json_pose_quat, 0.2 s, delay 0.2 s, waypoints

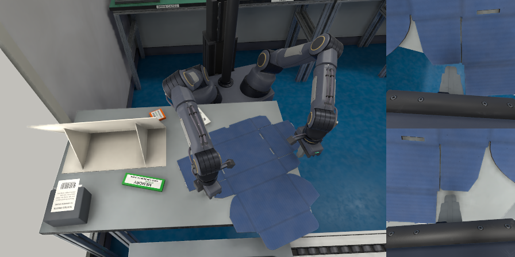R 613 -312 12, 1 0 -100, 96 26 0, 0. L 566 96 9, 0 0 -100, -100 4 0, 0. Base. Camera 947 -421 891, -58 13 -81, 26 96 -4
{"right": {"position": [0.613, -0.312, 0.012], "rotation": [0.003, 0.607, 0.795, 0.001], "gripper": 0.000}, "left": {"position": [0.566, 0.096, 0.009], "rotation": [0.002, 0.692, -0.722, 0.000], "gripper": 0.000}, "base": [0.000, 0.000, 0.000]}

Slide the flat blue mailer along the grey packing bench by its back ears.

{"right": {"position": [0.614, -0.287, 0.010], "rotation": [0.002, 0.610, 0.792, 0.000]}, "left": {"position": [0.559, 0.096, 0.009], "rotation": [-0.001, 0.695, -0.719, -0.003], "gripper": 0.001}}
